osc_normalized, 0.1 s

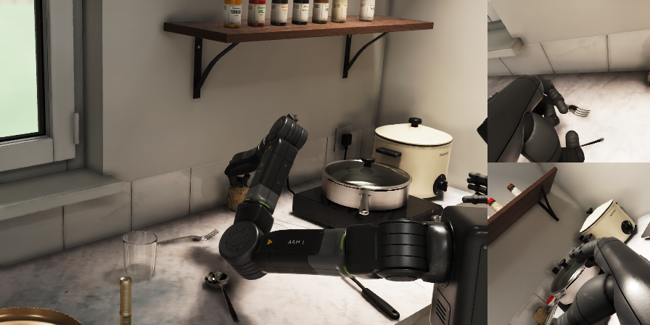R 460 -28 223, 37 93 3, 91 -37 18, 96, tips 15 -12 123, 21 106 124, 4 106 125, -13 107 122, -28 104 102. L 534 505 168, 36 -5 -93, -28 -96 -6, 14, tips 17 -26 107, 17 -68 108, 6 -43 75, -10 -40 66, -22 -39 59. Camera -1113 520 740, 96 0 -29, 2 -100 6

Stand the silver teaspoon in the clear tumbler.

[0.003, 0.000, -0.001, 0.000, 0.000, 0.000, -1.00, 0.000, 0.000, 0.000, 0.000, 0.000, 0.000, 0.000, 0.000, 0.000, 0.000, 0.000, 0.000, 0.000, 0.000, 0.000, 0.023, -0.003, -0.099, 0.015, 0.106, -0.003, 0.71, 0.000, 0.000, 0.000, 0.000, 0.000, 0.000, 0.000, 0.000, 0.000, 0.000, 0.000, 0.000, 0.000, 0.000, 0.000]
